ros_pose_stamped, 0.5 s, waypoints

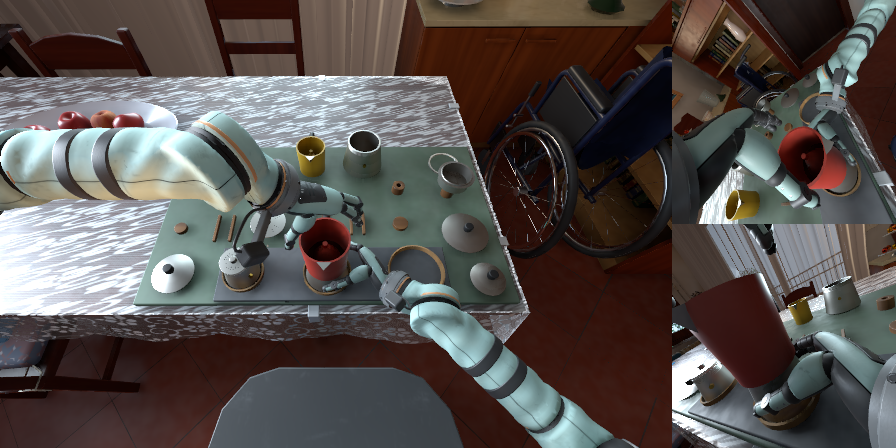R 369 14 814, 0 95 -31, 100 1 0, 68, tips 13 -3 105, 18 76 106, 4 79 106. L 368 18 943, 0 0 -100, -39 92 0, 81, tips 13 16 100, 18 -95 101, 4 -95 102. Head 0 49. Camera 152 0 1319, 52 0 -85, 0 -100 0
right_pose: {position: {x: 0.3687, y: 0.0141, z: 0.8140}, orientation: {x: -0.570, y: -0.575, z: -0.415, w: 0.415}}
right_gripper: {position: 0.0680}
right_thumb: {thumb_x: 0.0128, thumb_y: -0.0031, thumb_z: 0.1053}
right_index: {index_x: 0.0183, index_y: 0.0759, index_z: 0.1061}
right_middle: {middle_x: 0.0035, middle_y: 0.0791, middle_z: 0.1059}
left_pose: {position: {x: 0.3678, y: 0.0179, z: 0.9426}, orientation: {x: 0.201, y: -0.980, z: -0.002, w: 0.001}}
left_gripper: {position: 0.0806}
left_thumb: {thumb_x: 0.0129, thumb_y: 0.0160, thumb_z: 0.1002}
left_index: {index_x: 0.0181, index_y: -0.0946, index_z: 0.1013}
left_middle: {middle_x: 0.0039, middle_y: -0.0955, middle_z: 0.1022}
head: {pan: 0.001, tilt: 0.856}

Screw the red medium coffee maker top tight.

right_pose: {position: {x: 0.3684, y: 0.0143, z: 0.8138}, orientation: {x: -0.570, y: -0.574, z: -0.416, w: 0.416}}
right_gripper: {position: 0.0528}
right_thumb: {thumb_x: 0.0127, thumb_y: 0.0227, thumb_z: 0.1065}
right_index: {index_x: 0.0166, index_y: 0.0588, index_z: 0.1055}
right_middle: {middle_x: 0.0038, middle_y: 0.0673, middle_z: 0.1053}
left_pose: {position: {x: 0.3653, y: 0.0181, z: 0.9158}, orientation: {x: 0.202, y: -0.979, z: -0.002, w: 0.001}}
left_thumb: {thumb_x: 0.0128, thumb_y: 0.0115, thumb_z: 0.1023}
left_index: {index_x: 0.0181, index_y: -0.0895, index_z: 0.1044}
left_middle: {middle_x: 0.0039, middle_y: -0.0927, middle_z: 0.1042}
